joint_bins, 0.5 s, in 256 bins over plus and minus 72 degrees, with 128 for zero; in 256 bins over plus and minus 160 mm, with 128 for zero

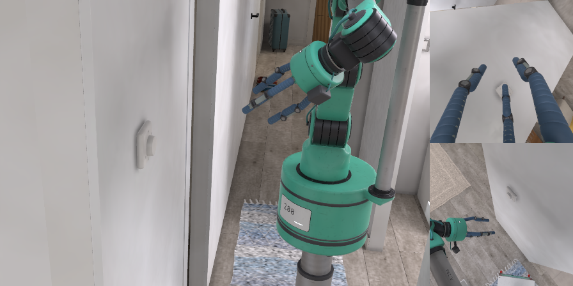R joints -43 26 -4 72 -45 106 -2, 664 315 1617, 22 -72 -66, -55 47 -69, 73. Torso joints 269. Camera 1481 1182 2059, -57 -71 -41, -79 61 4

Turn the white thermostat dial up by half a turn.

128 131 134 135 99 116 112 146 128
